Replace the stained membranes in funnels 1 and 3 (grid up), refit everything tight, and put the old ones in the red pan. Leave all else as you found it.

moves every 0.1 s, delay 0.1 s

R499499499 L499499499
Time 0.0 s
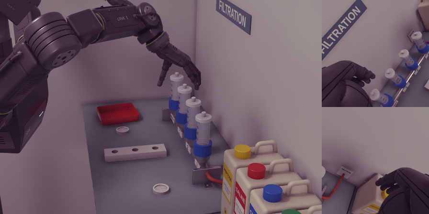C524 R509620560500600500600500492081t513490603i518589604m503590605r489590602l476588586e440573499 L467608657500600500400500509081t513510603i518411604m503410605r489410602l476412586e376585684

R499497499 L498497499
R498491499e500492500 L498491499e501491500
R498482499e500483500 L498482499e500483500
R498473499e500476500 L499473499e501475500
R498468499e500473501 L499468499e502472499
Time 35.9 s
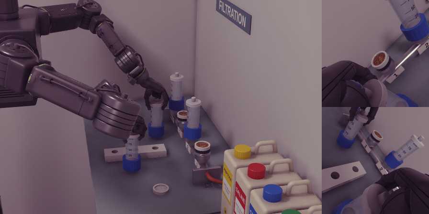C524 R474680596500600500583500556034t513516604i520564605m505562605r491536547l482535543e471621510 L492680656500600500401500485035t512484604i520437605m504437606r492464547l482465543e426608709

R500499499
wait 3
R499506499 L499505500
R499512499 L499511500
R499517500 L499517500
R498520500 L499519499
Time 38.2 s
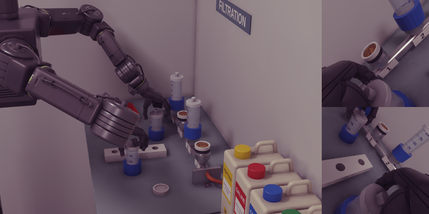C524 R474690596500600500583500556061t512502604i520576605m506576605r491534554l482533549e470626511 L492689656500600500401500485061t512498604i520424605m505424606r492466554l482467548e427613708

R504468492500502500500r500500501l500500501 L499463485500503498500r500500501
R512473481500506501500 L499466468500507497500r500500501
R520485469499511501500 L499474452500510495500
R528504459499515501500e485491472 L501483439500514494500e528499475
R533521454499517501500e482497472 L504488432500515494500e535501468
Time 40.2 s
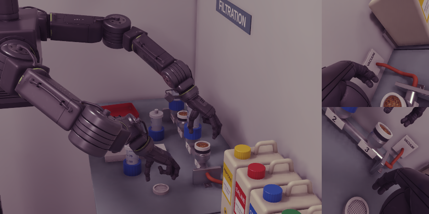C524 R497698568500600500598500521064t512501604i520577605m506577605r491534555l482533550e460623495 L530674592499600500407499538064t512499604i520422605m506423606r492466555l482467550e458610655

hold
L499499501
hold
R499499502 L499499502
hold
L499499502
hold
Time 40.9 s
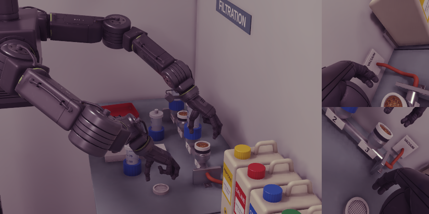C524 R497698568500600500598500521064t512501604i520577605m506577605r491534555l482533550e460623495 L530674593500600500407500538064t512499604i520422605m506423606r492466555l482467550e458610655

hold
hold
L498507501
L498515500
L497522500
L498524500t500496500i500503500m500502500
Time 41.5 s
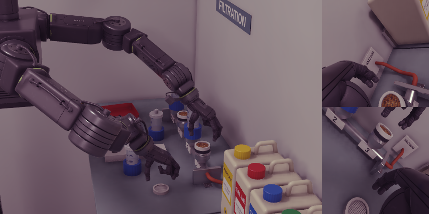C524 R497698568500600500598500521064t512501604i520577605m506577605r491534555l482533550e460623495 L530677593500600500407500538064t512499604i520422605m506423606r492466555l482467550e458611655

L498520500t500491500i500508500m500508500
L498514500t500487500i500512500m500512500e497515496
Lt500494500i500507500m500508500e498511497
Lt501494500m500502499
Lt501487498i499505499m499505498r500500498l500499498
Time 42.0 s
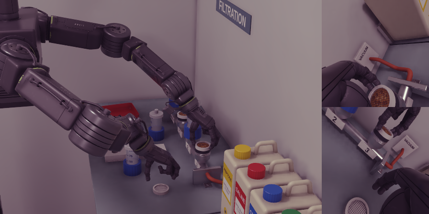C524 R497698568500600500598500521064t512501604i520577605m506577605r491534555l482533550e460623495 L530684592500600500407500538045t512490604i520432605m506432606r492466555l482467550e458617653

R499501501 Lt502478496i499509499m499509498l501500498
R500507500 Lr500500497l501499498
R500514500 L499499501t501479496i499512499m500512498l501499498e499505500
R500521501 L499496501r500500498
R500525501t500504500i500497500m500497500 L498492501r500500498l500500498
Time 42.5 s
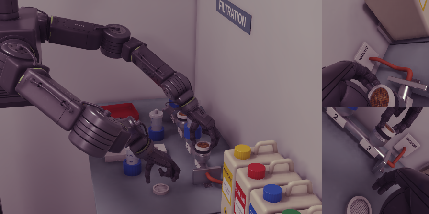C524 R497701568500600500598500521064t512501604i520577605m506577605r491534555l482533550e460624496 L530684592500600500407500538042t513487604i520433605m505432605r492466552l483466547e457618653

R500522501t500509500i500491500m500492500 L496483502499499498500m500510498r500500498l500500498
R499516501t500513500i500487500m500488500 L494476504499498496500
Rt500503500i500499500m500499500 L488473506497496492500i499510498r500500498l500500498
R498503501t501509500i499497500m500497499r500500499l500500499 L482475508496495488500
Rt501516498i499493499m500495498r500500497l501500498 L476479511494493484500
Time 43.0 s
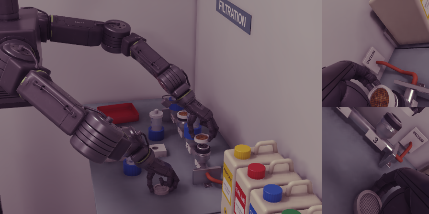C524 R498708568500600500598500521046t512510604i520568605m505568605r491534555l482533550e460628498 L529678593504600499407504536042t512488604i520434605m505433605r492466550l482466544e457615658

Rt501522496i499488499m500490498 L473482513493492481500t501478496r500499499l500499499
Rr500500498l501500498 L472484514493491479500
Rt502521496i499487499m500489499r500500498l501500498 L471484514494490478500
R500499500m500490498r500500498 L471485515494489478500e485519527
R500496501r500500498l500500498 L470486517495489479500r499499499e486519521
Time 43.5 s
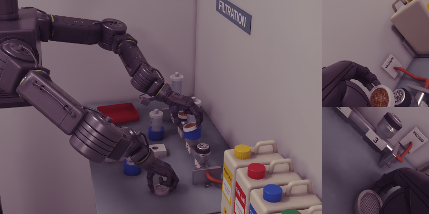C524 R497708568500600500598500521042t512513604i520568605m505567605r492534552l483533547e460628498 L518669598534594493409534522042t512488605i520434605m505432605r492465548l482465543e453618674

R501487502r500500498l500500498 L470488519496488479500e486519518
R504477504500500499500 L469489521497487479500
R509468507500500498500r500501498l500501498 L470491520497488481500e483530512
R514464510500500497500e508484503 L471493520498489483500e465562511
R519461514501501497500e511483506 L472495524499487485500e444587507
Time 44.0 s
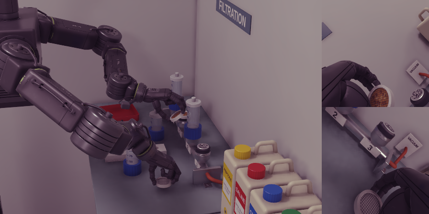C524 R500701570501600500598499521042t512512605i520567606m505567605r492534549l482533544e461626497 L507664606560580496420560505042t512488605i520434605m505432605r491465547l482465543e447626681

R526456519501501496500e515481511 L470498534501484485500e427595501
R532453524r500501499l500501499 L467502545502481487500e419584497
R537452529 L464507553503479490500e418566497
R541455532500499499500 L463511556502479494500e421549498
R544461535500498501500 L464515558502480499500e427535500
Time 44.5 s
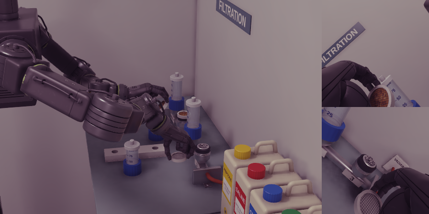C524 R512683579505600501598495520042t512512605i520567606m505567605r492535548l482534543e467618502 L495663621573568511433573488042t512488605i520434605m505432605r491465547l482465543e420659683

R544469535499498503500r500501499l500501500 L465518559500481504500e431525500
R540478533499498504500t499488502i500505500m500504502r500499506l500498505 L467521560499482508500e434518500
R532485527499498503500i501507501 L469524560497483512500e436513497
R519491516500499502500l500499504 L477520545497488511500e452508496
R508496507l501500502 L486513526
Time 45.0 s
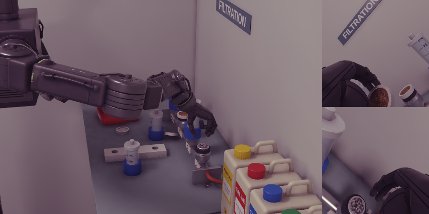C524 R529673592500600500597500523032t513518604i520562605m505563605r492534553l482533547e475612517 L481670645562574526433567470042t512488605i520434605m505432605r491465547l482465543e391670683

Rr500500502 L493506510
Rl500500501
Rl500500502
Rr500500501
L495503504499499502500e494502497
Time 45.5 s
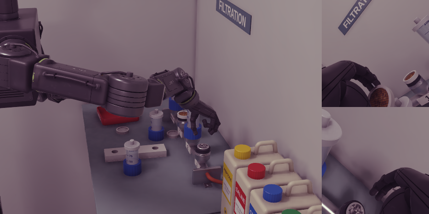C524 R530672593500600500597500523036t513515604i520563605m505563605r492534555l482533550e476611519 L479672650558577528431564467042t512488605i520434605m505432605r491465547l482465543e384670683

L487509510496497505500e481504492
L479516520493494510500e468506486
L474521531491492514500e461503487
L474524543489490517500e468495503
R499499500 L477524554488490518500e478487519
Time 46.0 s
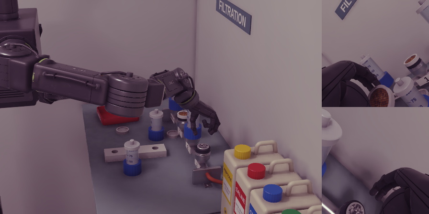C524 R530672593500600500597500523036t513515604i520563605m505563605r492534556l482533550e476611519 L472678657547585524427553457042t512488605i520434605m505432605r491465547l482465543e375672680

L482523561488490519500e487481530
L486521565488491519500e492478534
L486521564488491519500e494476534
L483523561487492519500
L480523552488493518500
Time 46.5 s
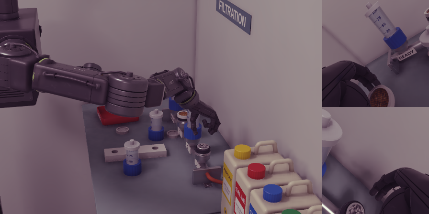C524 R530672593500600500597500523036t513515604i520563605m505563605r492534556l482533550e476611519 L464689682519597512423523440042t512488605i520434605m505432605r491465547l482465543e368664690

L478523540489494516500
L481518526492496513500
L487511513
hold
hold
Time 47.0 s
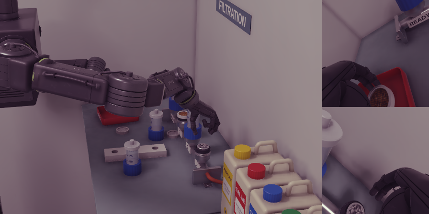C524 R530672593500600500597500523036t513515604i520563605m505563605r492534556l482533550e476611519 L456697695500600500425500434042t512488605i520434605m505432605r491465547l482465543e364657698

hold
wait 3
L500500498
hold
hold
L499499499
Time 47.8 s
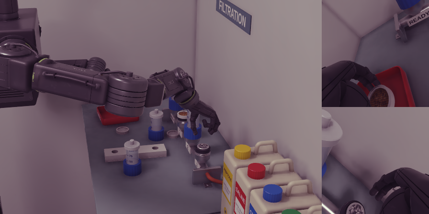C524 R530672593500600500597500523036t513515604i520563605m505563605r492534556l482533550e476611519 L456697695500600500425500434042t512488605i520434605m505432605r491465547l482465543e364657698

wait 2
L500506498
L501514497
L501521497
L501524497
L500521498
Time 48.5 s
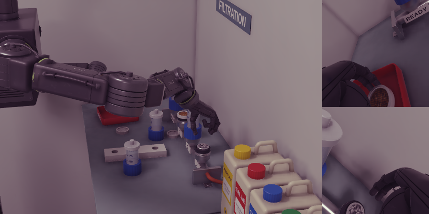C524 R530672593500600500597500523036t513515604i520563605m505563605r492534556l482533550e476611519 L457702694500600500425500434042t512488605i520434605m505432605r491465547l482465543e365658696

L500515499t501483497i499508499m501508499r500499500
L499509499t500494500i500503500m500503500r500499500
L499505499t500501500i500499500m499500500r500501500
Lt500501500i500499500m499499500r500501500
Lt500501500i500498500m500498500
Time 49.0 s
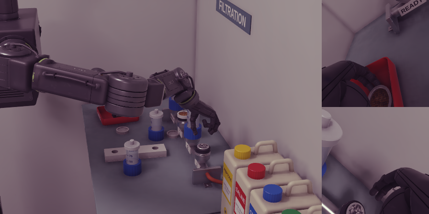C524 R530672593500600500597500523036t513515604i520563605m505563605r492534556l482533550e476611519 L457707694500600500425500434045t512490605i520433605m505431606r491465547l482465543e364660694

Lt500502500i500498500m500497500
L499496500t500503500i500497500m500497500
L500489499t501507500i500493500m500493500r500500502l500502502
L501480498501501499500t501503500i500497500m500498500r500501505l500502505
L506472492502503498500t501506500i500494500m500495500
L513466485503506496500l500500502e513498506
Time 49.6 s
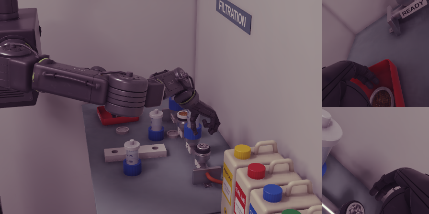C524 R530672593500600500597500523036t513515604i520563605m505563605r492534556l482533550e476611519 L457705694500600500425500434057t512495605i520426605m505425606r491466550l482467545e365660695

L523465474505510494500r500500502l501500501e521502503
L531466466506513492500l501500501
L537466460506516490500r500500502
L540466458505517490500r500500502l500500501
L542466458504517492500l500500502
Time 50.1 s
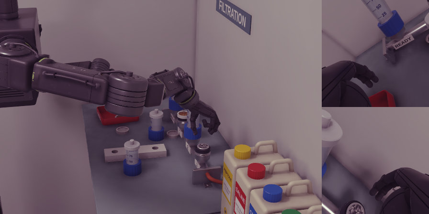C524 R530672593500600500597500523036t513515604i520563605m505563605r492534556l482533550e476611519 L467691684509599506417511446064t513499605i520422605m505422606r492466554l482467548e373661695

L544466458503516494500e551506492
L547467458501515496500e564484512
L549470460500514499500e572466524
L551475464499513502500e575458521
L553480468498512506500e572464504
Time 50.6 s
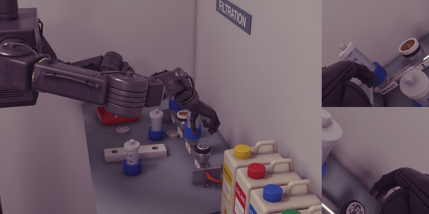C524 R530672593500600500597500523036t513515604i520563605m505563605r492534556l482533550e476611519 L487678666519598507408520466064t513499605i520422605m505422606r492466555l482467550e396660696

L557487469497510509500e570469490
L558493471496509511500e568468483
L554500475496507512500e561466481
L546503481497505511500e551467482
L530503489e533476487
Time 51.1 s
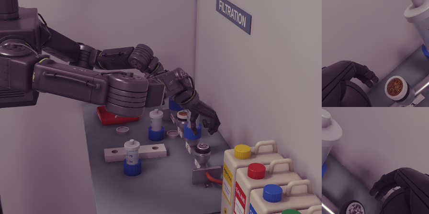C524 R530672593500600500597500523036t513515604i520563605m505563605r492534556l482533550e476611519 L510673654507600502402507480064t513499605i520422605m505422606r492466555l482467550e425646694

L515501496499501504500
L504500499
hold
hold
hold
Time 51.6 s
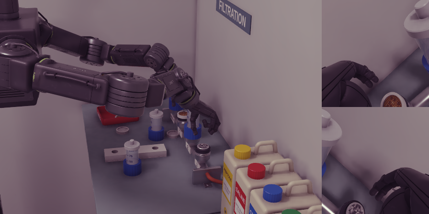C524 R530672593500600500597500523036t513515604i520563605m505563605r492534556l482533550e476611519 L518674651500600501402500482064t513499605i520422605m505422606r492466555l482467550e433639691

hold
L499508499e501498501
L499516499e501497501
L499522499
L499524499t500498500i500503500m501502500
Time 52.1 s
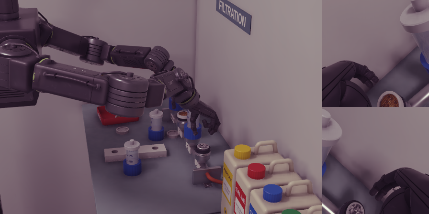C524 R530672593500600500597500523036t513515604i520563605m505563605r492534556l482533550e476611519 L518678651500600500402500482064t513499605i520422605m505422606r492466555l482467550e433639691

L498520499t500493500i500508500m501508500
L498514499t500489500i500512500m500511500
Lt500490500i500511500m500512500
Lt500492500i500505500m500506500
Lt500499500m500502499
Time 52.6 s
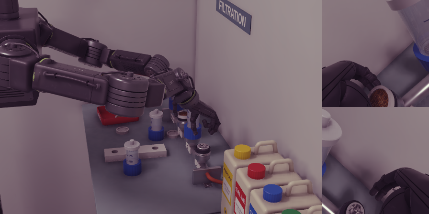C524 R530672593500600500597500523036t513515604i520563605m505563605r492534556l482533550e476611519 L518684651500600500402500482045t513490605i520434605m505432606r492466555l482467550e432641691

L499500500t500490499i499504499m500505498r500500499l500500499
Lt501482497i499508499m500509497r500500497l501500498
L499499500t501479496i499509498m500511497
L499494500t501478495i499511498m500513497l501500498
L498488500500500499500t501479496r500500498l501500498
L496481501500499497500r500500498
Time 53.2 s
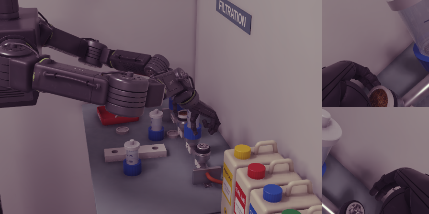C524 R530672593500600500597500523036t513515604i520563605m505563605r492534556l482533550e476611519 L518684651500600500402500482042t513489604i520436605m506433605r492466552l483467548e432641691

R496499501500499500500t500497500i500503500m500503500 L491477502501498494500r500500498l500500498
R485500505500496499500t500492500i500509500m500509500 L483480503502497489500
R471502511500491499500t500487500i500514500m500514500 L475485505503495485500t502478496r500500498l500500498e478503519
R455505519501486498500t500489500 L469488506504494481500
R444507526501483498500 L464490507505493479500
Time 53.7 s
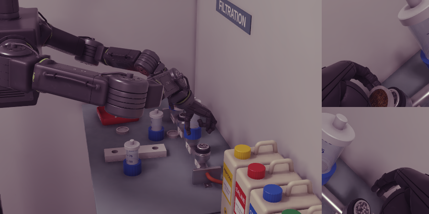C524 R525673595501600500596499529056t512505604i520574606m505574605r492534556l482533550e476611518 L513676652513599503403513478042t513489605i520436605m506433605r492466550l482467545e428641695

R439508531501481498500 L460490508506491478500r500499498l500499499
R440509533501480499500e502508509 L458489506506491479500e464519510
R451508529501483499500 L464489504504492483500e454548486
R464506523501487500500 L469492509503492489500e449558473
R473505518501490500500 L473496513503492493500e453551472
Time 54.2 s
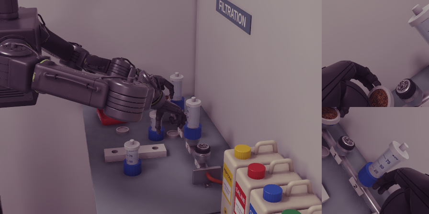C524 R502676607503600502585496552064t512501604i520578605m506578605r492534556l482533550e476615519 L498671654539591513414541470042t513489605i520436605m506433605r492466548l482466544e413648700

R478504516500491500500 L475497515504492495500e460536476
R479505516500492500500 L477497513503493496500e467526481
R474506522500490500500 L472498516502492497500e462524479
R465510532500486500500 L461501525501490500500e450524476
R458513543500483500500 L452506535499488503500e441520477
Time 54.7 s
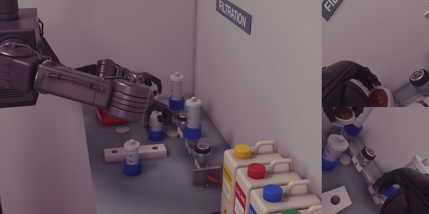C524 R494678614503600502578496562064t512501604i520578605m505578605r492534556l482533550e477617524 L489670660544588519420547464042t513489605i520436605m506433605r492466548l482466544e396664690

R455515550500481500500 L448513543496487508500e440513482
R456517554500480500500 L450520548494488511500e445502493
R459519556500480500500 L454525549492489514500
R463520558500481501500 L457530549491491515500
R466520559500482501500e492512558 L460533549490492516500
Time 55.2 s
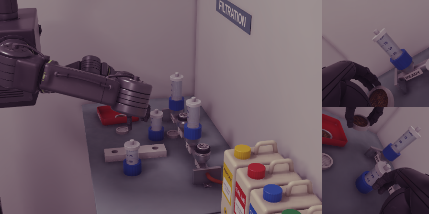C524 R475686636502600502557497582064t512501604i520578605m505578605r492534556l482533550e478622542 L468677678529594518422534447042t513489605i520436605m506433605r492466548l482466544e372668686

R468521560499482501500e488510562 L462536549490492516500
R471522561499483501500e482516559 L463537549489493516500
R475521557499484501500e476526553 L466535545489494514500
R480518551499487500500e473530543 L471531540490495512500
R485514537500490500500e476526531 L479523529493496509500
